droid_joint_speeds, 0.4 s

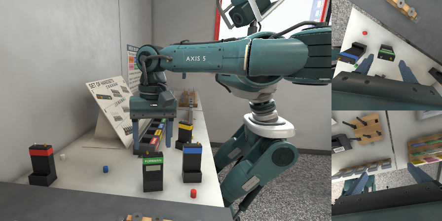R joints 103 88 -83 119 -79 108 32, 328 -404 252, -1 0 -100, 0 -100 0, 110. L joints 95 88 -96 107 90 -88 -53, 370 459 144, 1 0 -100, 95 31 1, 71. Torso joints 343. Base. Camera 280 882 346, 13 -96 -26, -99 -14 2

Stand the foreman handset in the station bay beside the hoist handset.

[0.00, 0.00, 0.00, 0.00, 0.00, 0.00, 0.00, 0.00, -0.25, -0.06, -0.14, -0.04, -0.12, 0.35, 0.00, 0.36, 0.000, 0.000, 0.000, 0.000]
